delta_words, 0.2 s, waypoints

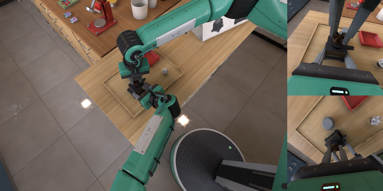R -49 512 293, -1 100 0, 97 1 23, 26. L -32 575 275, -54 58 60, 74 -1 67, 62. Base. Camera 615, -3 92 39, 100 3 0

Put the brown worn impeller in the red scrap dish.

R up 23 away 1 tipaway 0 close 13 L right 0 tipaway 0 close 13 B500500500
